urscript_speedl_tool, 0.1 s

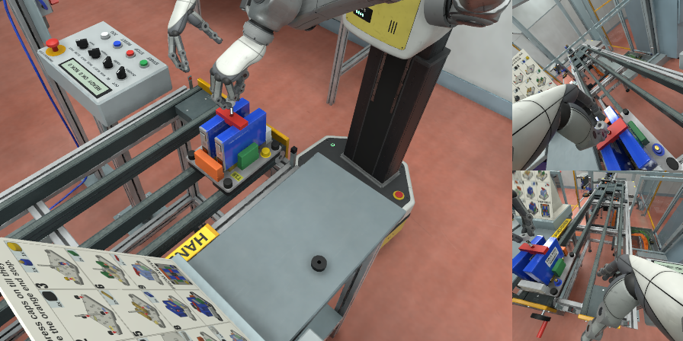R -145 642 926, 49 85 -19, -74 29 -60, 104, tips 9 -10 133, 25 112 135, 7 113 135, -11 113 131. L -57 603 698, -1 100 0, 77 1 64, 12, tips 16 -37 134, 26 -65 135, 7 -65 135, -11 -46 60. Base. Camera 815, 0 78 63, 100 0 0

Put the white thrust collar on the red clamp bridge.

speedl(in_tool([0.000, 0.000, 0.000, 0.00, 0.00, 0.00]), a=5) # right
rq_move(0) # right
set_thumb([0.000, 0.000, 0.000]) # right
set_index([0.000, 0.000, 0.000]) # right
set_middle([0.000, 0.000, 0.000]) # right
set_ring([0.000, 0.000, 0.000]) # right
speedl(in_tool([0.000, 0.002, 0.026, 0.00, 0.00, 0.00]), a=5) # left
rq_move(255) # left
set_thumb([0.000, 0.000, 0.000]) # left
set_index([0.000, 0.000, 0.000]) # left
set_middle([0.000, 0.000, 0.000]) # left
set_ring([0.000, 0.000, 0.000]) # left
set_base([0.000, 0.000, 0.00])
